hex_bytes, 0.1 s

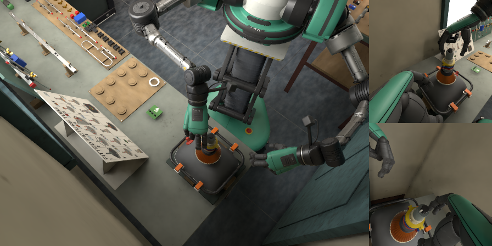R 56 878 389, 8 100 -1, -9 0 -100, 60, tips 15 9 125, 24 85 126, 6 84 125, -10 41 66, -22 39 59. L 256 889 335, -24 83 51, 89 -3 46, 60, tips 15 -9 124, 23 -85 126, 7 -84 125, -10 -40 66, -22 -39 60. Base. Camera 1152, 0 90 44, 100 0 0

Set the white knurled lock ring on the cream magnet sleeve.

74C72F85480E7EE7515DD80080080080080080080080080080080080080080080081B7BC81C80788B7F75DD800800800800800800800800800800800800800800800800800800
